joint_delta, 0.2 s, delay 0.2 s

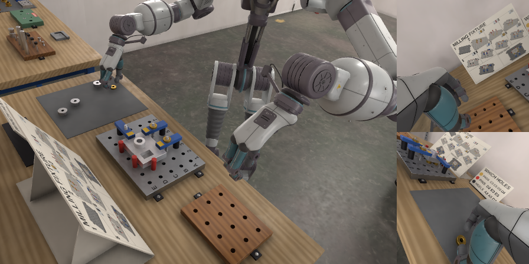R joints -49 -1 57 132 62 -53 -27, 71 -558 13, 7 -2 -100, 94 -32 7, 20, tips 24 30 133, 25 87 135, 9 55 93. L joints 69 25 -61 103 53 -75 22, 666 -85 227, 0 0 -100, -71 71 0, 28, tips 22 -34 153, 34 -82 155, 9 -82 154. Torso joints 562. Camera 1188 -231 755, -76 4 -64, -4 99 12

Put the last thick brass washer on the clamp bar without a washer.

R508495489488488509496499i500500500m500500500 L500500500500500500500499t500500500i500500500m500500500
